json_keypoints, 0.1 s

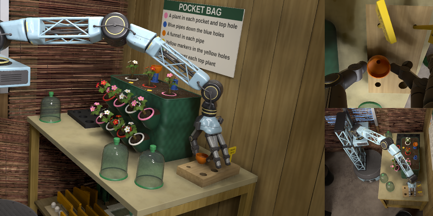R 679 -666 75, 0 0 -100, -1 -100 0, 48, tips 0 -37 176, 30 110 168, 0 34 178, -30 111 168. Camera -540 -1615 682, 68 68 -27, 72 -68 11
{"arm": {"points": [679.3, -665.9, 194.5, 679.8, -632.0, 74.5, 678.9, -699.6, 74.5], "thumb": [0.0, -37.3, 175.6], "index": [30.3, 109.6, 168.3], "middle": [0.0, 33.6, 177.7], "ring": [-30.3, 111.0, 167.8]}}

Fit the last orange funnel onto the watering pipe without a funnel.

{"arm": {"points": [679.3, -666.0, 196.4, 679.8, -639.4, 76.4, 679.1, -692.4, 76.4], "thumb": [0.0, -29.6, 174.0], "index": [30.3, 101.9, 173.2], "middle": [0.0, 22.1, 175.0], "ring": [-30.3, 102.9, 172.8]}}
